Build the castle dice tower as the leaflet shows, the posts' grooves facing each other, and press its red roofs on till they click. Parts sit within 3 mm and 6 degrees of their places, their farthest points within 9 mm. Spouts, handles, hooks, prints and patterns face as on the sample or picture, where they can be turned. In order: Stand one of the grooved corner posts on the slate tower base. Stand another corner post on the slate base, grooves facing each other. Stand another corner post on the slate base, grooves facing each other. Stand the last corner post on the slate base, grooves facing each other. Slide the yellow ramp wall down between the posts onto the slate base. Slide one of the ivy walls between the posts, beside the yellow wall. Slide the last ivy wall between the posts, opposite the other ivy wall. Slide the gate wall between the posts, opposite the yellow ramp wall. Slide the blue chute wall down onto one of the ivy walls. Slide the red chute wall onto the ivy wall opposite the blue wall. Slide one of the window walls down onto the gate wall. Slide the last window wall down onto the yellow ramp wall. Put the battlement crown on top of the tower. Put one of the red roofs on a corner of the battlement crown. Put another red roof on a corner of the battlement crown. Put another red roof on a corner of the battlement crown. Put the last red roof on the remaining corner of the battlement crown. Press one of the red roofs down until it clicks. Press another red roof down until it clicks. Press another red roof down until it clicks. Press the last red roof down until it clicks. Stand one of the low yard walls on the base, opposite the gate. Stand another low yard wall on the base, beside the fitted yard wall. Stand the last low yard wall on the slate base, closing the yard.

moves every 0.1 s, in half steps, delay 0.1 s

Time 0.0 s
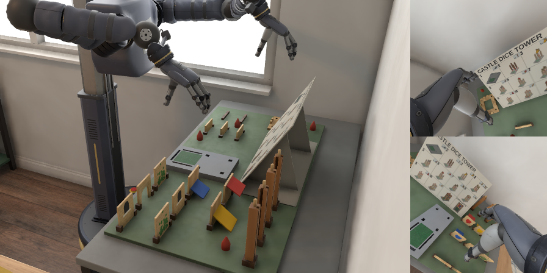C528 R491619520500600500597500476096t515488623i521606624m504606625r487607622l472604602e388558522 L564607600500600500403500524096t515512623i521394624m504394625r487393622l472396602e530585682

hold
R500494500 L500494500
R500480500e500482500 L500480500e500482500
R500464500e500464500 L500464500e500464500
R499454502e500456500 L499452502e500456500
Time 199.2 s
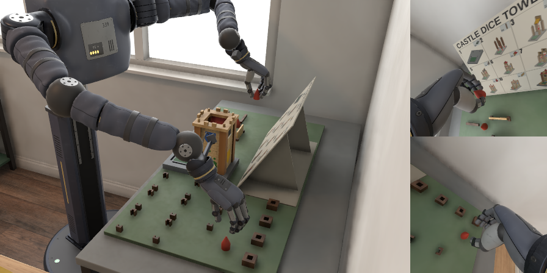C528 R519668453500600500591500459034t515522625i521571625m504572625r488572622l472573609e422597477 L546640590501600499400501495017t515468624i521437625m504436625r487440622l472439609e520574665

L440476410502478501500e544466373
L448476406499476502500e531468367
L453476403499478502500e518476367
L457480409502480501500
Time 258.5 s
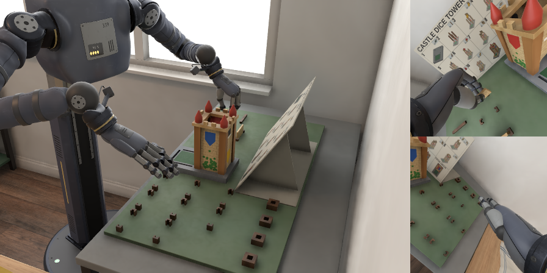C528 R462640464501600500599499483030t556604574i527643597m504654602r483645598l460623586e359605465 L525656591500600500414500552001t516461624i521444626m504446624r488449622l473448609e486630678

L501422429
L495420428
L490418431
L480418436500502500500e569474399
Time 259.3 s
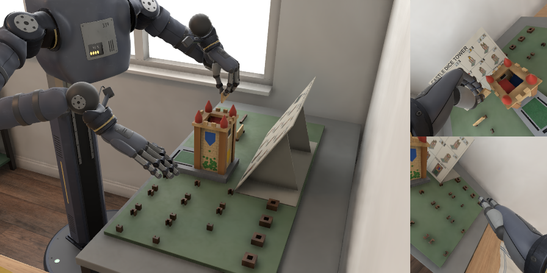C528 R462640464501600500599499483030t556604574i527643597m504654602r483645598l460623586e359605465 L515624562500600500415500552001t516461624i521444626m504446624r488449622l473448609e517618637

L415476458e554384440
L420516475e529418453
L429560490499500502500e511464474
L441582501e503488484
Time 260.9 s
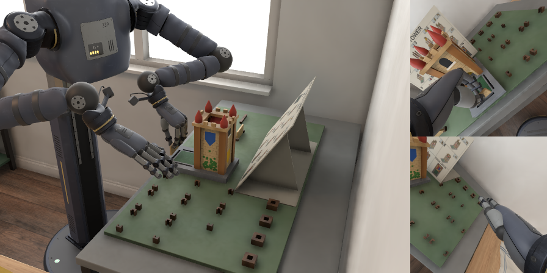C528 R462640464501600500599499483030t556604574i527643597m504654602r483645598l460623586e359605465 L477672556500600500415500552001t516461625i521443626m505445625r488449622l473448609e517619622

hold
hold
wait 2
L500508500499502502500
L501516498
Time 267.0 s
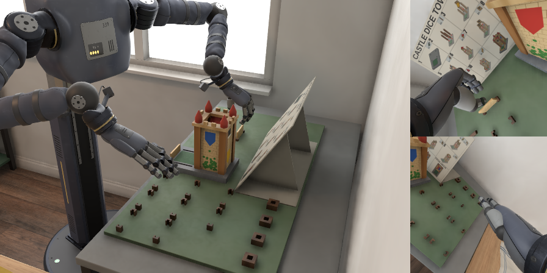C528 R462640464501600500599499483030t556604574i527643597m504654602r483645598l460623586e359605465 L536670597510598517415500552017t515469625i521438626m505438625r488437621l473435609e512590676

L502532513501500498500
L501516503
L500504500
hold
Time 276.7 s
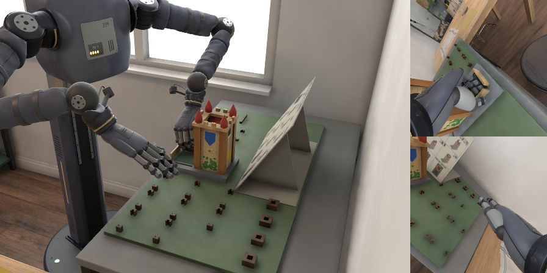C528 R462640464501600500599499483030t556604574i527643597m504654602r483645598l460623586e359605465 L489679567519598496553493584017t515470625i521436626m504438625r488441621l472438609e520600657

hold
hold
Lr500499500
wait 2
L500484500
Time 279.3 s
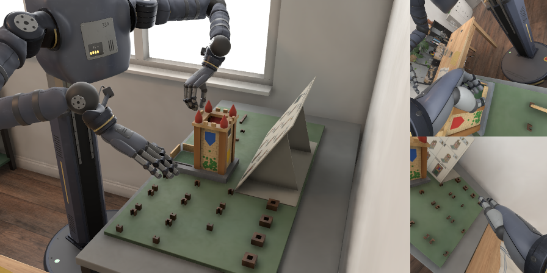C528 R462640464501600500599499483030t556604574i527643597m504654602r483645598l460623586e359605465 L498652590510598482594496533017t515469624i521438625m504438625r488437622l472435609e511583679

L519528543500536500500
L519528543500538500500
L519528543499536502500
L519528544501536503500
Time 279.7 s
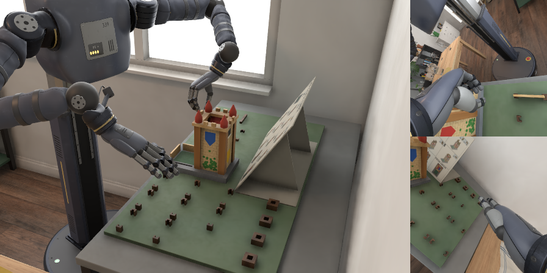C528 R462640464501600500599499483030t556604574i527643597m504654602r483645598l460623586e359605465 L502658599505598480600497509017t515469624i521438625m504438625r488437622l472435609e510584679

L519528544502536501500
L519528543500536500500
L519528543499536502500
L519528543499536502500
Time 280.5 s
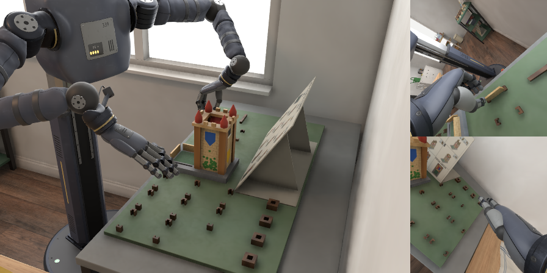C528 R462640464501600500599499483030t556604574i527643597m504654602r483645598l460623586e359605465 L510673619490598481588500452017t515469624i521438625m504438625r488437622l472435609e512587676

L504528512500510500500e506508489
L501516504500504500500
hold
hold
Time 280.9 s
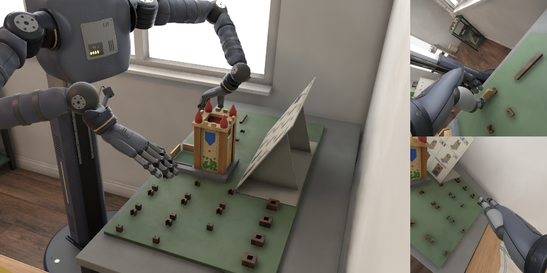C528 R462640464501600500599499483030t556604574i527643597m504654602r483645598l460623586e359605465 L510677621489598482585500448017t515469624i521438625m504438625r488437622l472435609e513588675

hold
hold
L500512500
L500526500
L500530500
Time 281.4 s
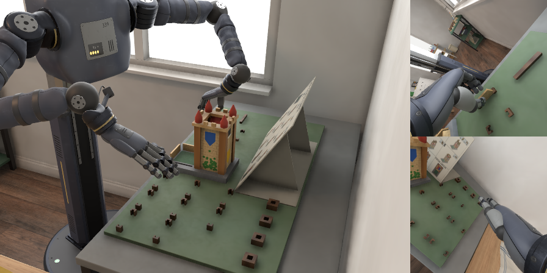C528 R462640464501600500599499483030t556604574i527643597m504654602r483645598l460623586e359605465 L510679621489598482585500448017t515469624i521438625m504438625r488437622l472435609e514589674

L500524500
L500514500
L500504500
hold
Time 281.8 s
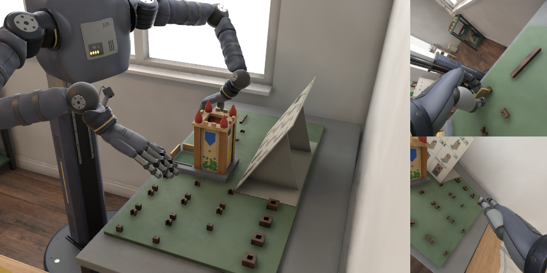C528 R462640464501600500599499483030t556604574i527643597m504654602r483645598l460623586e359605465 L510683621489598482585500448017t515469624i521438625m504438625r488437622l472435609e514590673

Lt500495500i500503500m500504500r500504500l500505500
Li500504500m500505500r500505500l500506500
Lt500495500i500504500m500505500r500505500l500506500
Lt500495500i500504500m500505500r500505500l500506500
Lt500495500i500504500m500505500r500505500l500506500
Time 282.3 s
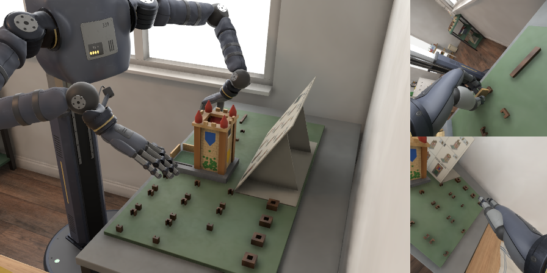C528 R462640464501600500599499483030t556604574i527643597m504654602r483645598l460623586e359605465 L510683621489598482585500448006t515464625i521442625m504444625r488443622l472442610e514590673

Lt500495500m500505500r500505500l501505500
Lt501496498i499502499m500501499r500504500
Lt501491496i499504498m500501498
Lt502486494i499507497m500503497
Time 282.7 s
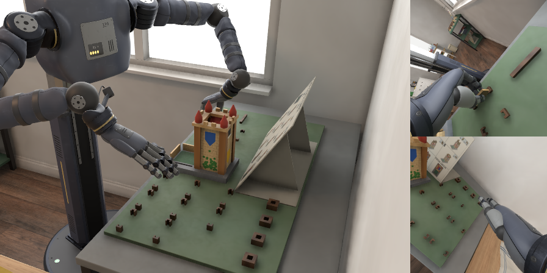C528 R462640464501600500599499483030t556604574i527643597m504654602r483645598l460623586e359605465 L510683621489598482585500448003t515462625i521443625m504446626r488448622l473447610e514590673

Lt501486495
Lr500503499
Lt501488496
hold
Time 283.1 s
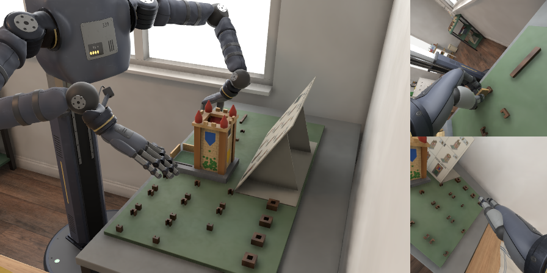C528 R462640464501600500599499483030t556604574i527643597m504654602r483645598l460623586e359605465 L510683621489598482585500448002t515461624i521443625m504445625r488449622l473447610e514590673

hold
L500482500
L499464497500498500500
L494444487500492500500
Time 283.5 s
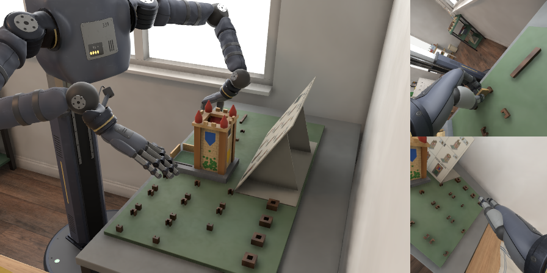C528 R462640464501600500599500483030t556604574i527643597m504654602r483645598l460623586e359605465 L511680621489598482586500448002t515461624i521443625m504446625r487449622l473447610e513589674

L487432476500484500500
L482430460500476500500
L478434448500468500500
L476440441500464500500
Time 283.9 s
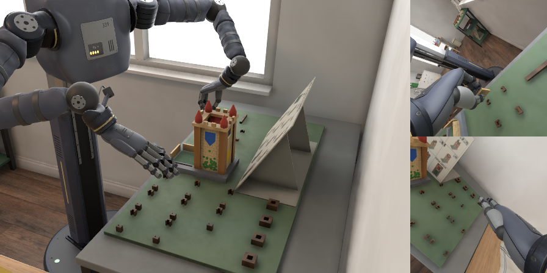C528 R462640464501600500599499483030t556604574i527643597m504654602r483645598l460623586e359605465 L508666614492598481592500461002t515461624i521443625m504446625r487449622l473447610e512585677

L474444440500462500500
L474444440499462502500
L474444440499462502500
L474444440500462500500
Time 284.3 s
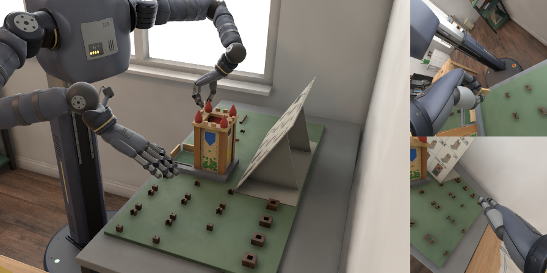C528 R462640464501600500599500483030t556604574i527643597m504654602r483645598l460623586e359605465 L503653600498598480599500489002t515461624i521443625m504446625r487449622l473447610e512584677

L474444440500464500500e509484492
L474444440498464499500t500488496i500508497m500503499
L474444440498462499500
L473446442499462502500
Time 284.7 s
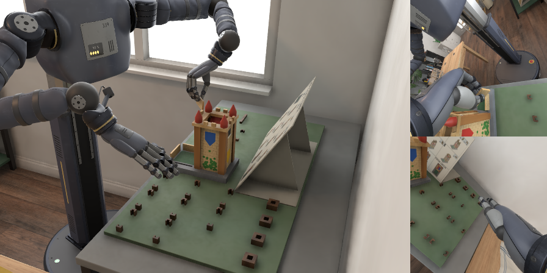C528 R462640464501600500599500483030t556604574i527643597m504654602r483645598l460623586e359605465 L496639585505598480598499522002t515461624i521443625m504446625r487449622l473447610e515581674

L474450440499464502500
L474458440500464500500
L476464441500462500500
L476472441498462499500
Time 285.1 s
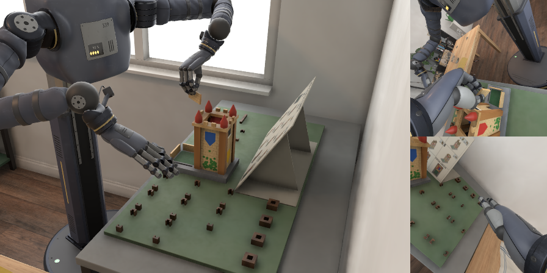C528 R462640464501600500599499483030t556604574i527643597m504654602r483645598l460623586e359605465 L492630573510598482589499545002t515461624i521443625m504446625r487449622l473447610e519580667

L474478440498462499500
L474482440499462502500
L475482438499462502500
L474486440500462500500e520480429
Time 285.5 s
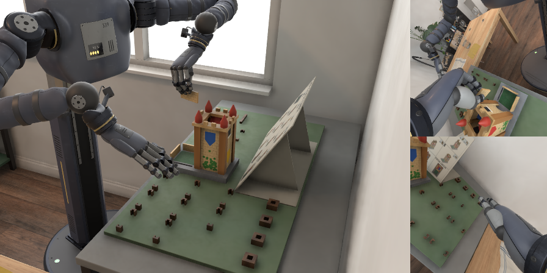C528 R462640464501600500599499483030t556604574i527643597m504654602r483645598l460623586e359605465 L487625560514598485573500568002t515461624i521443625m504446625r487449622l473447610e524578655

L475494443500464500500e519480433
L480516453498472499500
L486540468498480499500
L493560485500488500500
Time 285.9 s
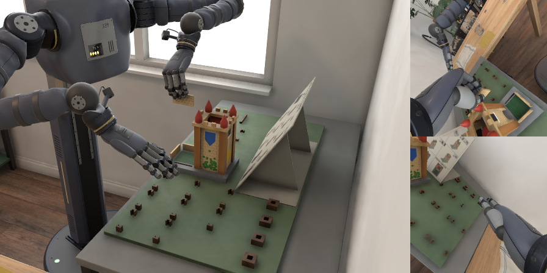C528 R462640463501600500599499483030t556604574i527643597m504654602r483645598l460623586e359606465 L482626548518598489555500584002t515461624i521443625m504446625r487449622l473447610e527577641

L499572497t499488496
L501574503
L499574502
L499574502
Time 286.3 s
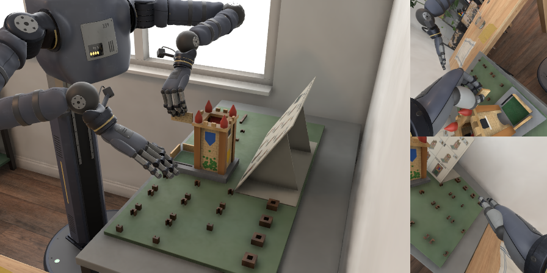C528 R462640464501600500599499483030t556604574i527643597m504654602r483645598l460623586e359606465 L482642547518598490552499585002t515461624i521443625m504446625r487449622l473447610e527586640

L500574500
L500574500
L499574502e492536497
L499572502e492534497
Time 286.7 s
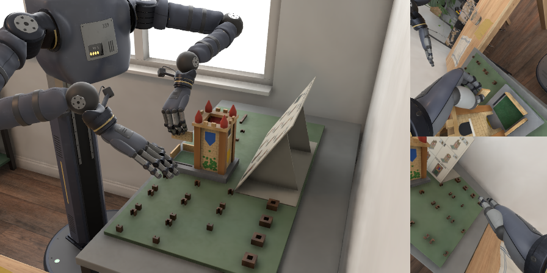C528 R462640464501600500599499483030t556604574i527643597m504654602r483645598l460623586e359605465 L481659547518598490552499585002t515461624i521443625m504446625r487449622l473447610e526595639

L500568500e492534497
L500554500
L500536500
L500516500
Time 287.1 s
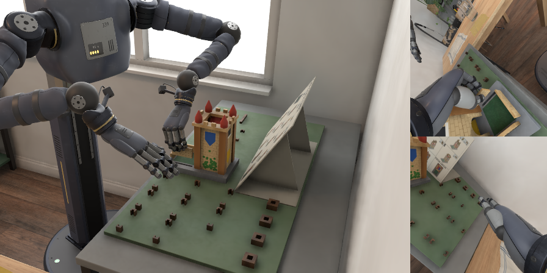C528 R462640464501600500599499483030t556604574i527643597m504654602r483645598l460623586e359605465 L481672547518598490552499585002t515461624i521443625m504446625r487449622l473447610e524602638

L500504500
hold
hold
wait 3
L500506500504502499500r501503498
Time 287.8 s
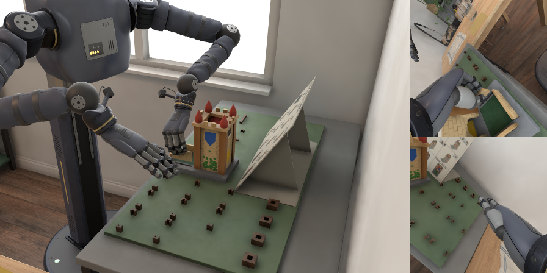C528 R462640464501600500599499483030t556604574i527643597m504654602r483645598l460623586e359605465 L481673547518598489552500585002t515461624i521443625m504446625r487449622l473447610e524602638

L499514497507502498500
L499516496507502498500
L499514497
L500508500503500499500
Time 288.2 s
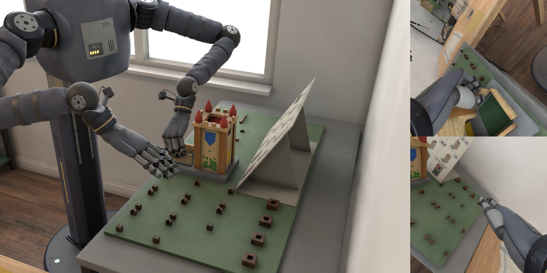C528 R462640464501600500599499483030t556604574i527643597m504654602r483645598l460623586e359605465 L481677547519598494553495585002t515461624i521443625m504446625r488450621l473447610e524602635

L499506502
L500504500
L498504499
L498504499
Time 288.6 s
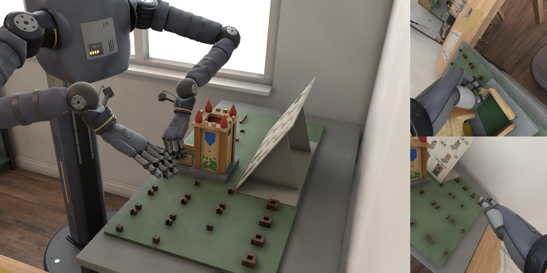C528 R462640464501600500599499483030t556604574i527643597m504654602r483645598l460623586e359605465 L481678547519598494553494585002t515461624i521443625m504446625r488450621l473447610e524603634

L500506500
L502508501
L500510500
hold
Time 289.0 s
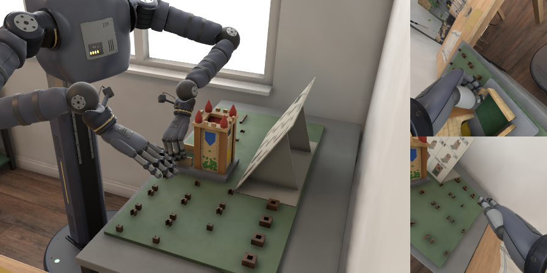C528 R462640464501600500599499483030t556604574i527643597m504654602r483645598l460623586e359605465 L481680547519598494553494585002t515461624i521443625m504446625r488449621l473447610e524604634

hold
hold
Lt499494498i500504499m500501500r500501499
Lt500499500i500500501m500501500r500501500
Lt500502500i500499500m500499500r500499500l500498500
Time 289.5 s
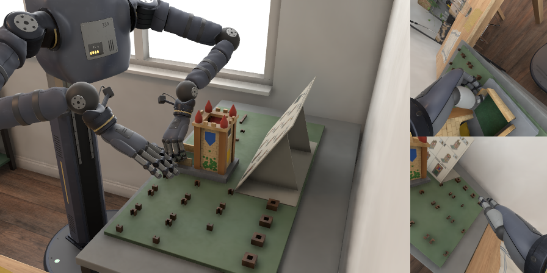C528 R462640464501600500599499483030t556604574i527643597m504654602r483645598l460623586e359605465 L481680547519598494553494585002t515461624i521443625m504445625r488449621l473447610e524604634

Lt500503500i500497500m500497500r500497500l500497500
Lt500503499i500496499m500496499r500496500l500495500
Lt500505500i500495500m500494500r500492500l500493500
Li500498500m500495500r500491500l500494500
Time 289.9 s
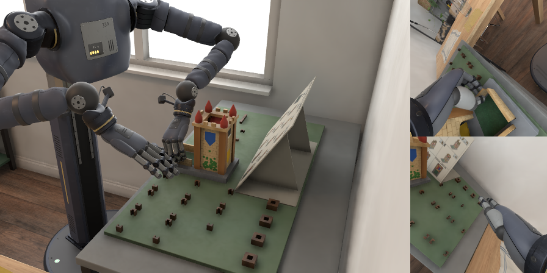C528 R462640464501600500599499483030t556604574i527643597m504654602r483645598l460623586e359605465 L481680547519598494553494585009t515465624i521439625m504442625r488446621l473443610e524604634

Ll500494500
Ll500496500
hold
hold
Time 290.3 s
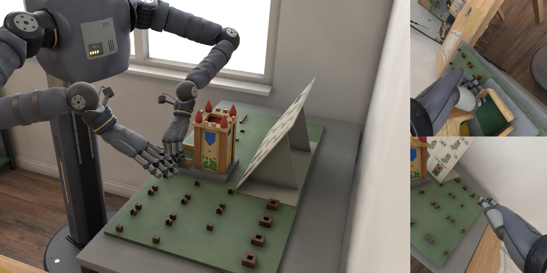C528 R462640464501600500599499483030t556604574i527643597m504654602r483645598l460623586e359605465 L481680547519598494553494585015t515468624i521438625m504438625r488438621l473436610e524604634

L500484500t500508500i500492500m500492500r500492500l500492500
L500464500t500516500i500484500m500484500r500486500l500485500
L500444500t500523500i500478500m500477500r500480501l498477500
L499430502t500520500i500480500m500481500r500484501l500481499
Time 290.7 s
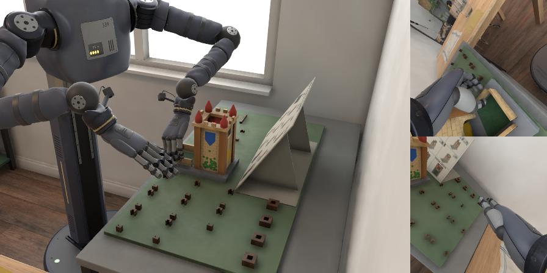C528 R462640464501600500599499483030t556604574i527643597m504654602r483645598l460623586e359605465 L481672547519598494553494585046t515483625i521423626m504422625r488424622l472419610e525601635

L500424500i500488500m500488500r500487500l500489498
L500424500e511454504
L500424500r500496499e510452501
L499426502e508454503
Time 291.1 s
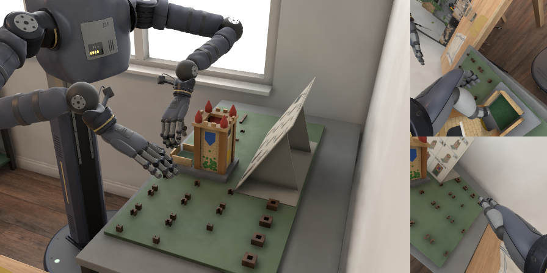C528 R462640464501600500599499483030t556604574i527643597m504654602r483645598l460623586e359605465 L481658547519598494553495585070t515495625i521411626m504411625r488411622l472408608e527591636

L499426508
L497424520
L489428543
L484432564
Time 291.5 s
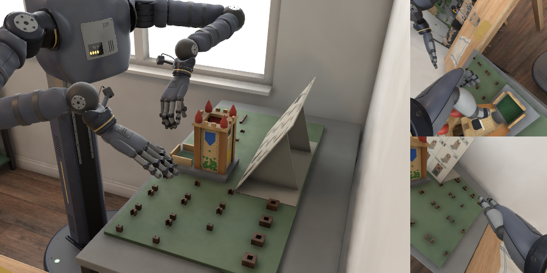C528 R462640463501600500599499483030t556604574i527643597m504654602r483645598l460623586e359605465 L481641550520598494553495585070t515496625i521411626m504411625r488410621l472408608e527582641

L485442569
L491466544
L497488514
hold
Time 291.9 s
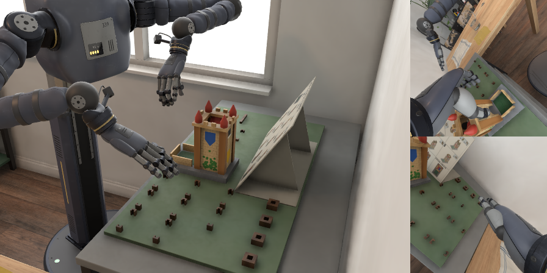C528 R462640464501600500599499483030t556604574i527643597m504654602r483645598l460623586e359605465 L478631562520598494553495585070t515496625i521411626m504411625r488410621l472408608e525578651

L501502496
hold
hold
hold
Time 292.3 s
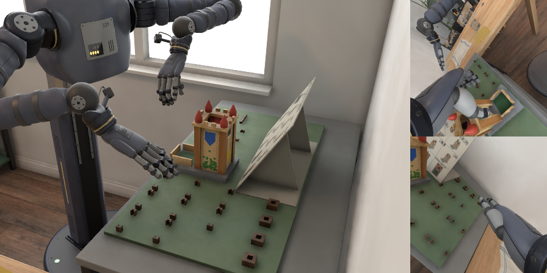C528 R462640464501600500599499483030t556604574i527643597m504654602r483645598l460623586e359605465 L478631561519598494553494585070t515496625i521411626m504411625r488410621l472408608e525578651

hold
L502502501
hold
hold
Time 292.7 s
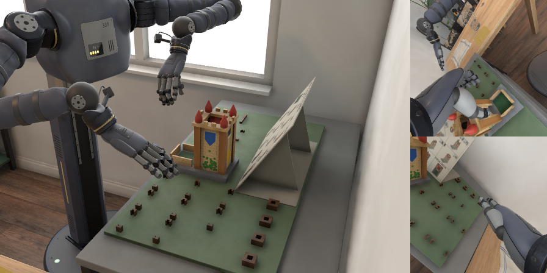C528 R462640464501600500599499483030t556604574i527643597m504654602r483645598l460623586e359605465 L478631562519598494553494585070t515496625i521411626m504411625r488410621l472408608e525578651

hold
hold
hold
hold
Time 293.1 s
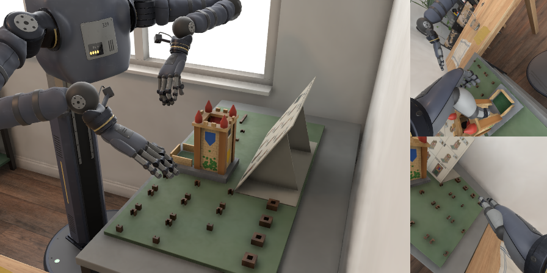C528 R462640464501600500599499483030t556604574i527643597m504654602r483645598l460623586e359605465 L478631562519598494553494585070t515496625i521411626m504411625r488410621l472408608e525578651

hold
hold
hold
hold
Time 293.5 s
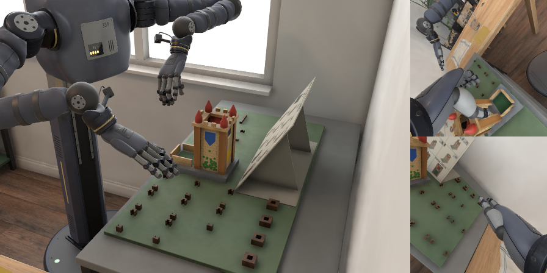C528 R462640464501600500599499483030t556604574i527643597m504654602r483645598l460623586e359605465 L478631562519598494553494585070t515496625i521411626m504411625r488410621l472408608e525578651

hold
hold
hold
hold
